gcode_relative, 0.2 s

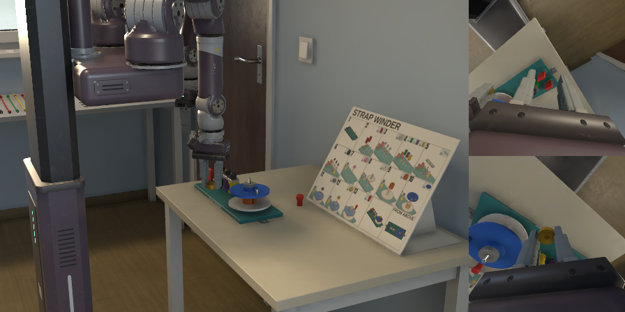R 279 40 64, 0 0 -100, -73 68 0, 29. L 300 259 169, 0 -1 -100, 70 71 -1, 41. Base. Camera -356 -1497 629, 40 87 -28, 91 -42 0

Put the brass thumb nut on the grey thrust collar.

T1 G91 G1 X32.4 Y-22.4 Z31.1 A0.3 B0.2 C-0.7 S0.1
